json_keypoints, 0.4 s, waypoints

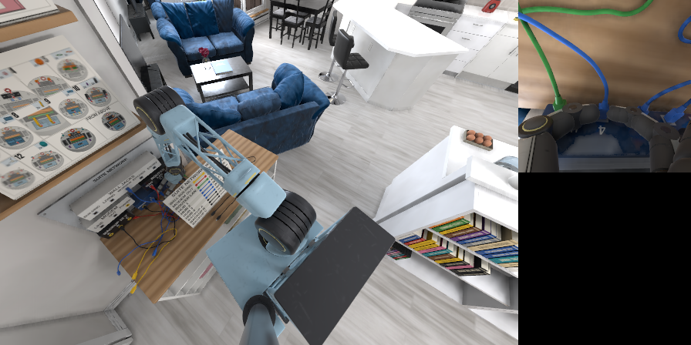R 808 202 878, 34 18 -92, -34 94 6, 9, tips 0 -19 158, 30 127 155, 0 13 161, -30 125 157. Base. Camera -8 160 1898, 41 -35 -84, -65 -76 0
{"arm": {"points": [766.6, 179.6, 988.9, 812.6, 188.3, 877.5, 802.8, 215.1, 879.2], "thumb": [0.0, -18.9, 158.1], "index": [30.3, 126.8, 154.6], "middle": [0.0, 13.0, 160.7], "ring": [-30.3, 124.9, 156.6]}, "base": [0.0, 0.0, 0.000]}

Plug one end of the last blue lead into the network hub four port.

{"arm": {"points": [766.1, 180.2, 988.1, 809.4, 192.4, 876.4, 802.7, 211.2, 877.7], "thumb": [0.0, -1.7, 148.2], "index": [30.3, 126.3, 155.1], "middle": [0.0, -14.5, 142.4], "ring": [-30.3, 129.0, 152.6]}, "base": [-0.1, 0.0, -0.001]}
